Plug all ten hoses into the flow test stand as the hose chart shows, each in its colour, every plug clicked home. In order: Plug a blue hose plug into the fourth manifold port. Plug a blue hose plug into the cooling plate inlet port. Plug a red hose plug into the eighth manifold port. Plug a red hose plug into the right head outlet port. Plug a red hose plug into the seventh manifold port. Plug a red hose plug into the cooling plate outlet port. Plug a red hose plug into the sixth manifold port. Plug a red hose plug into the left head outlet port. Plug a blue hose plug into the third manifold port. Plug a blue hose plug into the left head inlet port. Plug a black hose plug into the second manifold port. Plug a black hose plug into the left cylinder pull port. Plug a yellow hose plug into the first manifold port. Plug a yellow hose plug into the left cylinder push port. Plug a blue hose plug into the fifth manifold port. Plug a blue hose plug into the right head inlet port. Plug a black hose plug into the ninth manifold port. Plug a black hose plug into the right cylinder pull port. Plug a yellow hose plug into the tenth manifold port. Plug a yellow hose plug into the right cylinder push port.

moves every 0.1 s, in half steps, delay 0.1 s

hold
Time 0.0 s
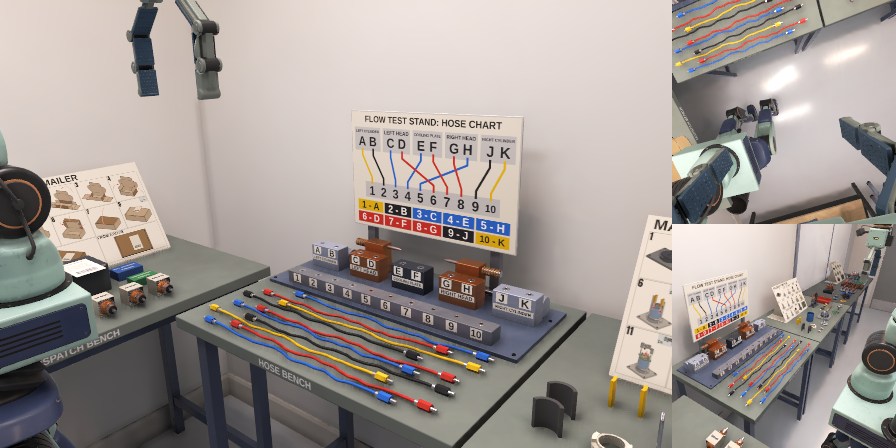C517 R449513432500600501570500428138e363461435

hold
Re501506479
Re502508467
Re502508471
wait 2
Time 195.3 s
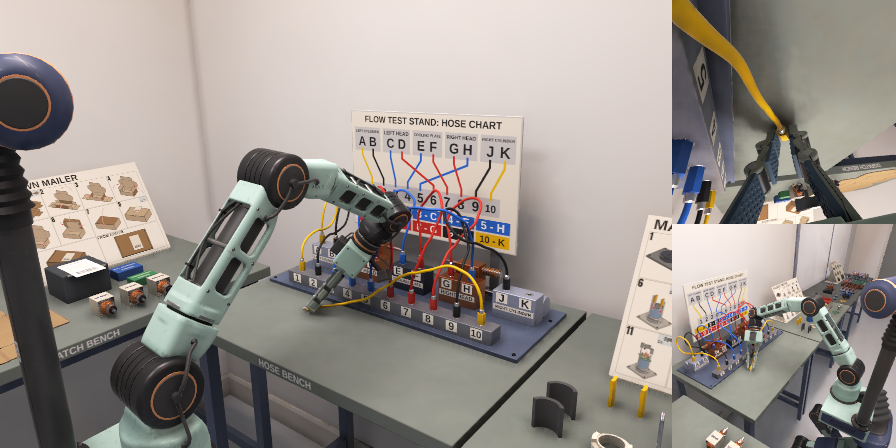C517 R481638551439577516474500403014e471550478

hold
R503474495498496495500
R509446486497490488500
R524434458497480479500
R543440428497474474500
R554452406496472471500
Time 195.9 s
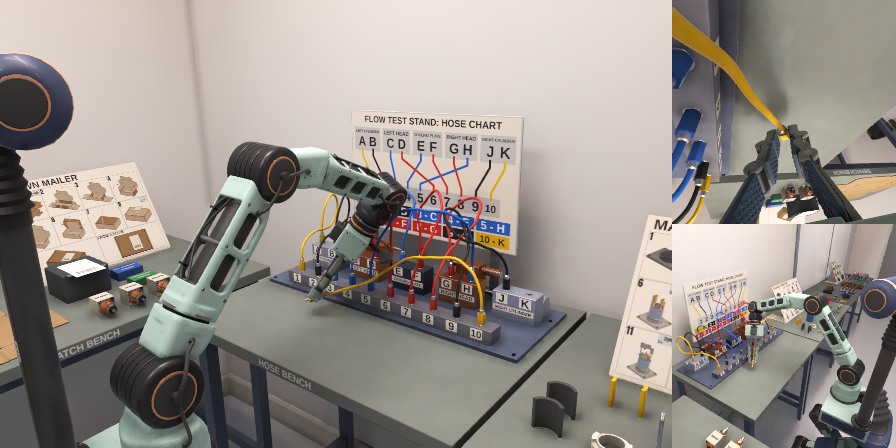C517 R484628547445583510482501402016e467545475

R560462393496470471500
R564470393497470470500
R569474391499470469500
R578476400501470470500
R589480410502470472500
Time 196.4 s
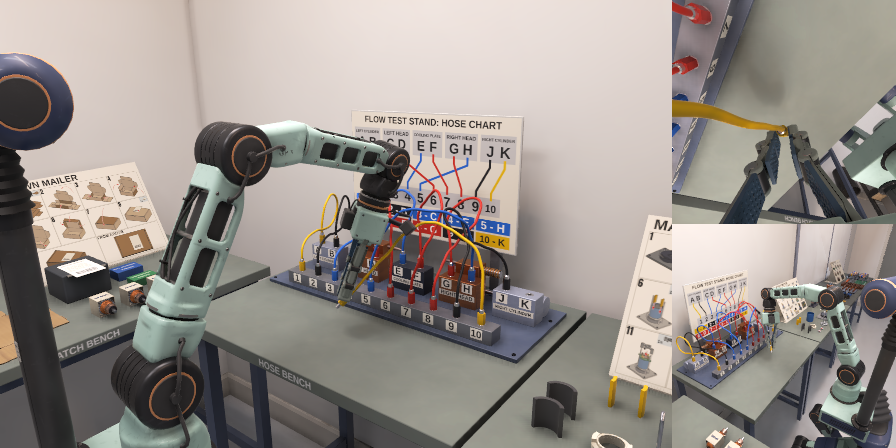C517 R500618519470595498509501400014e457535462

R600488424504472473500
R608492436506474474500
R616496447506476474500
R621500455507478477500
R619500459508478477500
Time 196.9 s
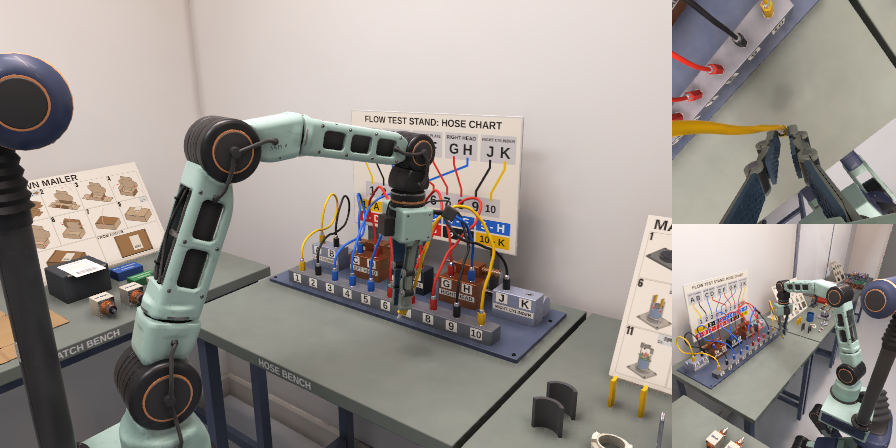C517 R529614499496600499535501406014e457533455

R624500459511476477500
R624500468514474476500
R625500484518470471500
R620500517525462465500
R611500550531456462500
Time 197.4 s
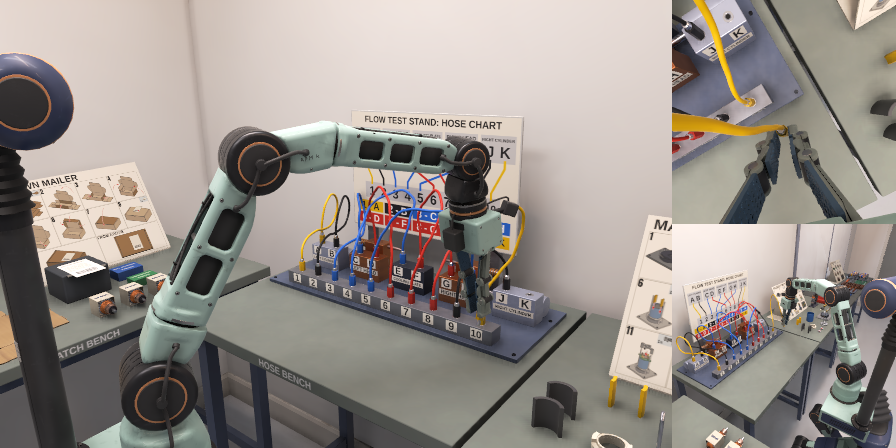C517 R563614490516598512557501418014e469538452

R594500582535454463500
R575498598538456467500
R561500595534464474500
R551500584528472482500
R536500568519482489500
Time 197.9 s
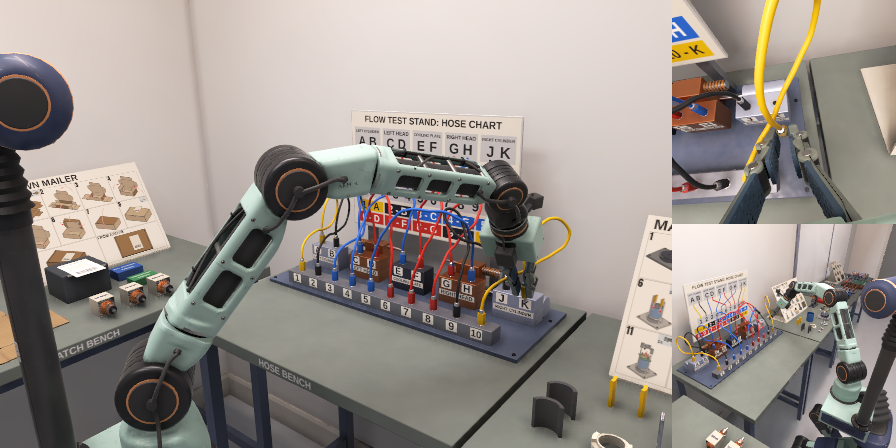C517 R587614510531581550585500447014e482546446

R524500551512492494500
R512500530
R504500511
hold
hold
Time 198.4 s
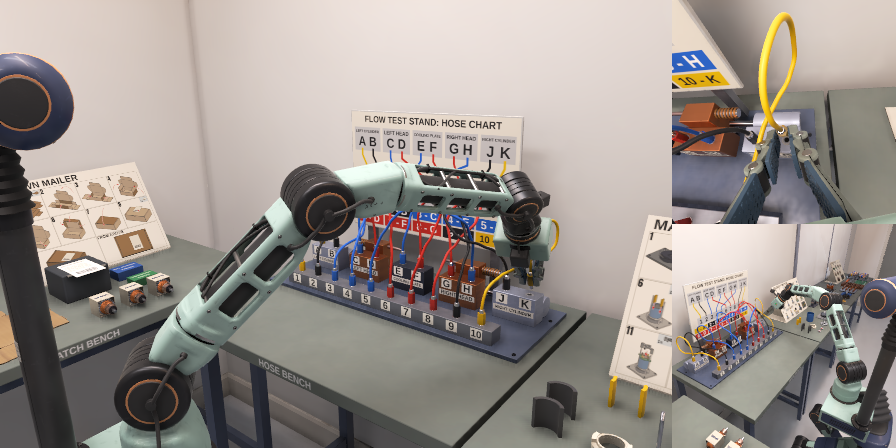C517 R593614521531574559589500454014e490552447

hold
R500498500493500506500
R502494501486500511500
R501496503482500514500
R501502503482500514500
